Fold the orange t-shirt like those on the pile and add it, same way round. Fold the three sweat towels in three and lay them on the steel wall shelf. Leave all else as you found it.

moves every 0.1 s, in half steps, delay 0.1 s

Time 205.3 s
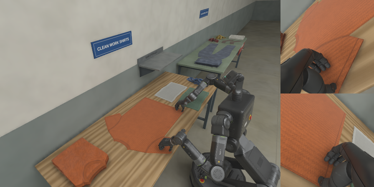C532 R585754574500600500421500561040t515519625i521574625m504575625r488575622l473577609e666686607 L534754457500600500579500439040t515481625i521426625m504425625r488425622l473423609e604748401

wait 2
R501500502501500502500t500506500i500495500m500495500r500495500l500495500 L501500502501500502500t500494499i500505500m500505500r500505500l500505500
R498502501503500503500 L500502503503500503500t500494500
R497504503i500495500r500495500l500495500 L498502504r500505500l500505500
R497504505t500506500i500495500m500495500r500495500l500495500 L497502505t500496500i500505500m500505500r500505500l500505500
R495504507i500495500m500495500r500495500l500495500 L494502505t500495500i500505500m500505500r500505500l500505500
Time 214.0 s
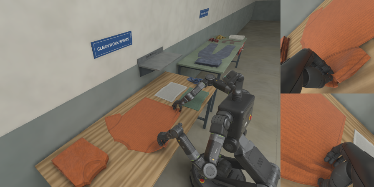C532 R579754576499600501421499561042t515516624i521573625m504575625r487572622l472576609e663686605 L528743461500600500579500439000t514458625i522449626m503450625r488453622l473451609e590740402

Rt500505500i500496500m500496500r500495500l500496500
Rt500505500i500496500m500496500r500495500l500495500
Rt500506500i500496500m500496500r500495500l500495500
Rt500506499i500495500m500496500r500495500l500495500
Rt500506499i500495500m500496500r500495500l500494500
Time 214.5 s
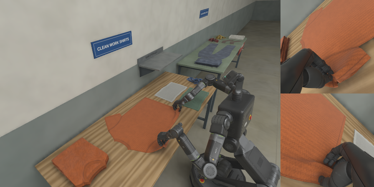C532 R579754576499600501421499561032t515521625i521568625m504569625r487565622l472570609e663686605 L528743461500600500579500439000t514458625i522449626m503450625r488453622l473451609e590740402

Rt500506500i500495500m500496500r500495500l500494500
Ri500495500m500496500r500495500l500494500
Rt500504500i500495500m500496500r500495500l500494500
Rt500505500i500494500m500496500r500494500l500494500
Rt500506500i500494500m500496500r500494500l500494500
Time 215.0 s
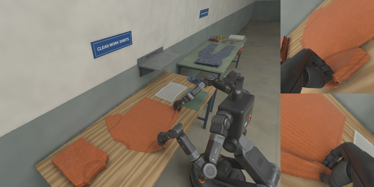C532 R579754576499600501421498561018t515528625i521560626m504563625r487557622l472560610e663686605 L528742461500600500579500439000t514458625i522449626m503450625r488453622l473451609e590740402

Ri500494500m500496500r500494500l501494500
Rt500506499i500493499m500496500r500494500l501494500
Rt500507500i500492499m500496500l501494500
Ri500492498m500495500
Rt500506500m500495500
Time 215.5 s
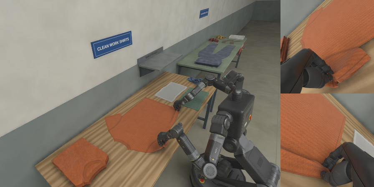C532 R579754576499600501421498561007t515534625i521554626m504558625r487549622l472552610e663686605 L528743461500600500579500439000t514458625i522449626m503450625r488453622l473451609e590740402

Rt500508499m500495500
R501502502t500503499m500495500
Ri500499500m500494500
Rm500494499
Rt500510498i499497499m500499499
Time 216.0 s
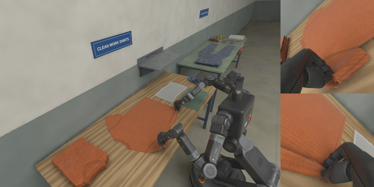C532 R579754576499600501421498561001t515535626i521551626m504552626r487547622l473549610e663686605 L528742461500600500579500439000t514458625i522449626m503450625r488453622l473451609e590740402

Rt501515496i499494498m500499498
Rt501517495i499493497m500498497
hold
R501502502m500496498
hold
R500502503
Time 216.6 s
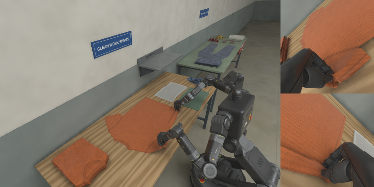C532 R579754576499600501421498561000t515538625i521552626m504552626r487547622l473549610e663686605 L528742461500600500579500439000t514458625i522449626m503450625r488453622l473451609e590740402

hold
hold
R500502503
hold
R500502503
hold
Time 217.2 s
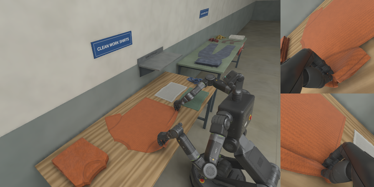C532 R578754577499600501421498561000t515538625i521552626m504552626r487547622l473549610e663686605 L528742461500600500579500439000t514458625i522449626m503450625r488453622l473451609e590740402

R500502503
hold
R500502503
R500502503
hold
R500502503
hold
R498502504
hold
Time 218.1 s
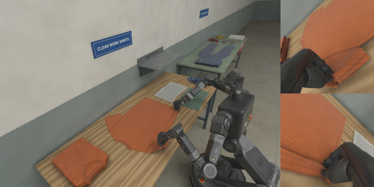C532 R578754577499600501421498561000t515538625i521552626m504552626r487547622l473549610e663687605 L528742461500600500579500439000t514458625i522449626m503450625r488453622l473451609e590740402

hold
hold
R500502503
hold
R498502501
hold
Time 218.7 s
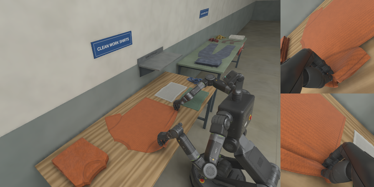C532 R577754577499600501421498561000t515538625i521552626m504552626r487547622l473549610e663687605 L528742461500600500579500439000t514458625i522449626m503450625r488453622l473451609e590740402

R500502503
R500502503
hold
R500502503
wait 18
R500498503 L495490507
R500494503499500498500 L488480513
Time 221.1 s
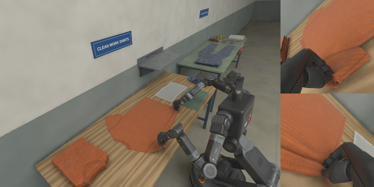C532 R577754578499600501421498561000t515538625i521552626m504552626r487547622l473549610e662687605 L528742461500600500579500439000t514458625i522449626m503450625r488453622l473451609e590740402

R500490503497500497500 L482474516
R500488500497500497500 L480474517
R500486500497500497500 L479474518
R500486500497500497500 L476472521
R500486503497500497500 L473470523
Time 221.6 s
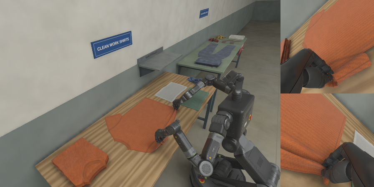C532 R577752578501600499421501561000t515538625i521552626m504552625r487547622l473549610e662685604 L523737465500600500579500439000t514458625i522449626m503450625r488454622l473451609e583735403

R500488503496500495500 L471470525
R500488503496500495500 L467474526
R498488501496500495500 L464478528
R495486504496500495500 L461480531
R494488508495500494500 L459480535
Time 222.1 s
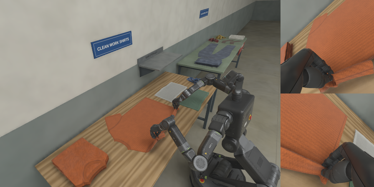C532 R576750578505600496421506561000t515538625i521552626m504552625r487547622l473549610e662684604 L516732471500600500579500439000t514458625i522449626m503450625r488454622l473451609e573723404

R492488509495500494500 L454480539
R492490509495500494500 L453482540
R491490508495500494500 L458486534e476372500
R492492506495500494500 L462488527
R492492506496500495500 L464490526
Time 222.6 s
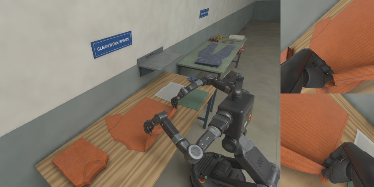C532 R573747580511599491422514561000t515538625i521552626m504552625r487547622l473549610e660683603 L502727481500600499579499439000t514458625i522449626m503450626r488454622l473451609e565699404

R492496509496500495500 L459494532
R489496512495500494500 L451498542
R489498512494500492500 L448506547
R489498509496500493500 L448512544
R489498509496500493500 L450516543
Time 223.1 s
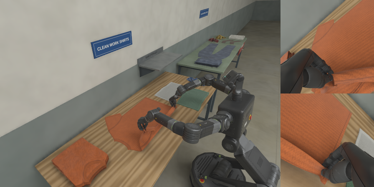C532 R571747583517598487423521560000t515538625i521552626m504552625r487547622l473549610e657684600 L490727490500600499580500439000t514458625i522449626m503450625r488454622l473451609e560668416

R491498508495500494500 L453520540
R492498509495500494500 L454522539
R492500509495500494500 L456524538
R491500508495500494500 L459522535
R491502508495500494500 L462524530
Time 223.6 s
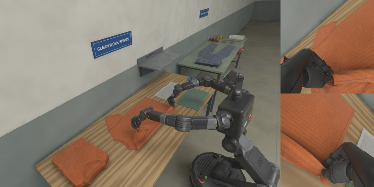C532 R568747585522596483424528559000t515538625i521552626m504552625r487547622l473549610e653685598 L478732500500600500579500439000t514458625i522449626m503450625r488454622l473451609e553666434

R492502509495500494500 L465522527
R494502508495500494500 L470524526500500500500
R492502506496500495500 L471524525
R492502506496500495500 L474524522499500498500
R494504505498500494500 L477522519
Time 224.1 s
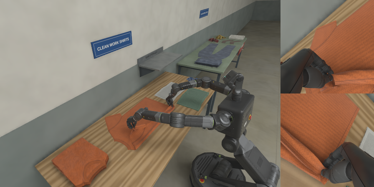C532 R565748587528593478426536557000t515538625i521552626m504552625r487547622l473549610e649687594 L468740508501600500579499439000t514458625i522449626m503450626r488454622l473451609e548673448

R495504507498500494500 L480522517
R497504505497500497500 L483524514497500500500
R497502505497500497500 L488524513497500497500e495524562
R498502504497500497500 L495526512e500506571
R498502504497500497500 L491510511e504502570
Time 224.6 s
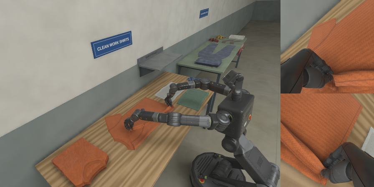C532 R563749588532592476428540556000t515538625i521552626m504552625r487547622l473549610e646689590 L462747512503600498579496439000t514458625i522449626m503450626r488454622l473451609e546680460

L494496505500500503500e505500546
L500494503
L503494500501498502500
hold
hold
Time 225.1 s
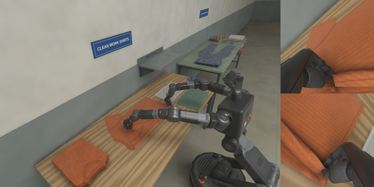C532 R563750589533591474428542555000t515538625i521552626m504552625r487547622l473549610e644690589 L460749514502600498579497439000t514458625i522449626m503450626r488454622l473451609e547679470

R503498500 L506496500500500500500
hold
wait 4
R500498503
R495498507501500502500
R491498508503500503500
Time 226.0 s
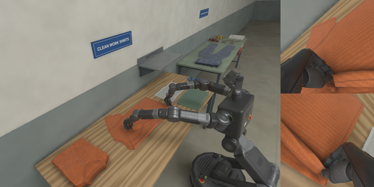C532 R562750589533591475428542555000t515538625i521552626m504552625r487547622l473549610e644690588 L460749514502600498579497439000t514458625i522449626m503450626r488454622l473451609e547679469

R491496511504500505500
R491496511
R491496511501500504500
R491498508501500504500
R494498508503500503500
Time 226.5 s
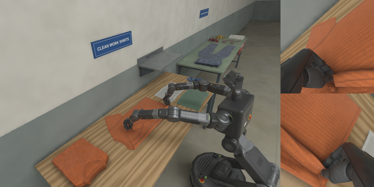C532 R559750592531592476427539556000t515538625i521552626m504552625r487547622l473549610e642690586 L460749514502600498579497439000t514458625i522449626m503450626r488454622l473451609e547679469

hold
R502498499501500502500
hold
R503496500
hold
hold
